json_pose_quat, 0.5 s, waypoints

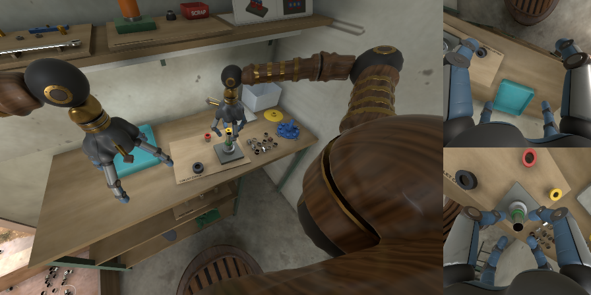R 594 -333 189, 1 0 -100, -14 -99 0, 73, tips 0 -46 179, 46 0 179, 0 46 178, -46 0 178. L 482 79 327, 2 -6 -100, -91 42 -4, 195, tips 0 110 179, 110 0 179, 0 -110 179, -110 0 179. Camera 104 -37 757, 56 -29 -77, -46 -89 0
{"right": {"position": [0.594, -0.333, 0.189], "rotation": [0.001, -0.997, 0.071, -0.003], "gripper": 0.073, "thumb": [0.000, -0.046, 0.179], "index": [0.046, 0.000, 0.179], "middle": [0.000, 0.046, 0.178], "ring": [-0.046, 0.000, 0.178]}, "left": {"position": [0.482, 0.079, 0.327], "rotation": [0.007, 0.537, -0.843, 0.030], "gripper": 0.195, "thumb": [0.000, 0.110, 0.179], "index": [0.110, 0.000, 0.179], "middle": [0.000, -0.110, 0.179], "ring": [-0.110, 0.000, 0.179]}}

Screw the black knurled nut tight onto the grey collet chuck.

{"right": {"position": [0.585, -0.264, 0.213], "rotation": [-0.001, -0.999, -0.053, -0.001], "index": [0.047, 0.000, 0.179], "middle": [0.000, 0.047, 0.178], "ring": [-0.047, 0.000, 0.178]}, "left": {"position": [0.483, 0.080, 0.327], "rotation": [0.007, 0.537, -0.843, 0.031]}}
